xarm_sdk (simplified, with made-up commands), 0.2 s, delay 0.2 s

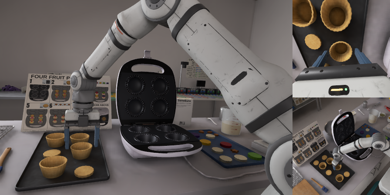R 567 316 50, 0 1 -100, 0 -100 -1, 86. Base. Camera -102 352 327, 92 -37 -15, -36 -93 7
arm.set_servo_cartesian([567.3, 316.3, 49.7, -179.5, 0.1, 0.0])
arm.set_gripper_position(665)
base.move(0.0, 0.0, 0.0)

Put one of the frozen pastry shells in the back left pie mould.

arm.set_servo_cartesian([567.0, 317.2, 49.0, -179.6, 0.1, 0.0])
arm.set_gripper_position(529)
base.move(0.2, 0.0, 0.0)
